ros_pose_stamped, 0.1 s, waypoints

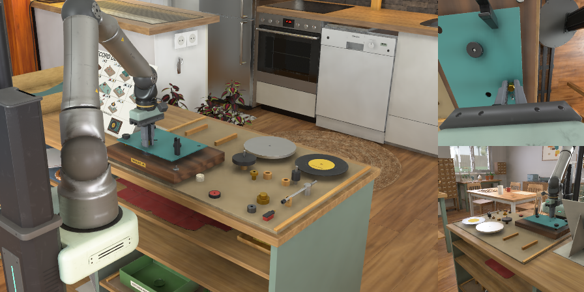R 457 239 88, 0 0 -100, -100 0 0, 13. Base. Camera -681 -1052 784, 70 60 -38, 66 -75 1
pose: {position: {x: 0.4566, y: 0.2395, z: 0.0880}, orientation: {x: -0.706, y: 0.708, z: -0.001, w: 0.000}}
gripper: {position: 0.0128}
base: {forward: 0.0000, left: 0.0000, turn_left: 0.000}

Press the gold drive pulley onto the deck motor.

pose: {position: {x: 0.4566, y: 0.2389, z: 0.0951}, orientation: {x: -0.706, y: 0.708, z: -0.002, w: 0.001}}
gripper: {position: 0.0069}
base: {forward: 0.0000, left: -0.0001, turn_left: 0.000}
